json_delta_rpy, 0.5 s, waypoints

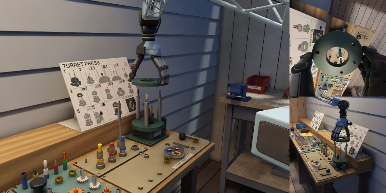R 916 24 286, -1 0 -100, -80 -60 1, 152, tips 0 -90 177, 30 79 179, 0 86 179, -30 80 178. Camera -99 604 488, 85 -47 -24, -48 -88 2

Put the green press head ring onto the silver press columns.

{"arm": {"position": {"x": -1.2, "y": 0.1, "z": -2.8}, "rotation": {"roll": 0.0, "pitch": -0.2, "yaw": 0.3}, "grip": 0.90, "thumb": {"thumb_x": 0.0, "thumb_y": 25.0, "thumb_z": 6.4}, "index": {"index_x": 0.0, "index_y": -12.8, "index_z": 2.4}, "middle": {"middle_x": 0.0, "middle_y": -11.5, "middle_z": 3.2}, "ring": {"ring_x": 0.0, "ring_y": -15.8, "ring_z": 2.9}}}
